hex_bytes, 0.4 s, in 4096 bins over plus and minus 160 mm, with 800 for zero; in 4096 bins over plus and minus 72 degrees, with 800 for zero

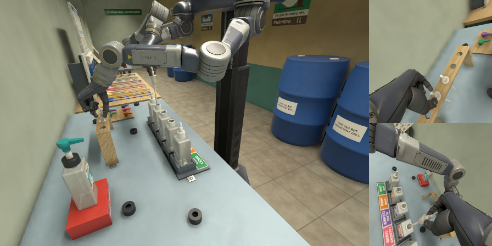R -139 132 710, 0 100 0, -45 0 -89, 2, tips 16 34 124, 16 57 126, 7 45 63, -10 43 56, -22 42 51. L -326 253 580, 0 100 0, 99 0 -11, 8, tips 15 -31 124, 15 -65 125, 6 -44 73, -10 -40 65, -21 -39 59. Base. Camera 1222, -2 46 89, 100 5 0

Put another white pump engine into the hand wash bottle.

8067D3B34800800800FFF8008008008008008008008008008008008008008008007FF804871800800800FB97F57DD8058018238077FC80280D80180380D80680480C800800800
